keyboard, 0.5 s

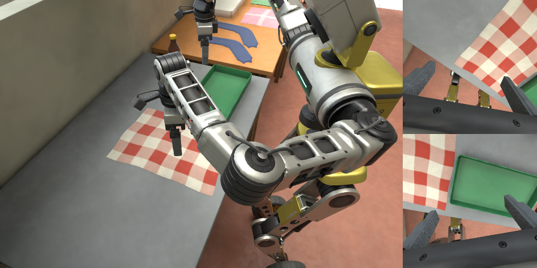R 6 503 890, 0 100 0, -5 0 100, 110. L -68 532 505, 0 100 0, -5 0 100, 110. Base. Camera 1582, -1 72 69, 100 1 0

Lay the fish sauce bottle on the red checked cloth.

R> a1 s1 L> s1 B 28 -2 -8.3
